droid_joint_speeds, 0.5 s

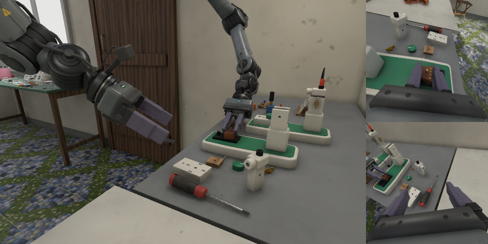R joints 21 76 -107 116 44 -7 -134, 282 -289 979, 71 40 -57, 49 -87 0, 94. L joints 33 37 -91 80 -18 16 -157, 327 31 871, 0 -83 -56, -100 1 0, 29. Torso joints 640. Base. Camera 530 -627 1127, -48 82 -32, 87 50 -2

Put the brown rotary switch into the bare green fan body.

[0.00, 0.00, 0.00, 0.00, 0.00, 0.00, 0.00, 0.00, -0.01, -0.02, -0.01, -0.04, 0.01, 0.02, -0.01, 0.74, 0.000, 0.000, 0.000, 0.000]
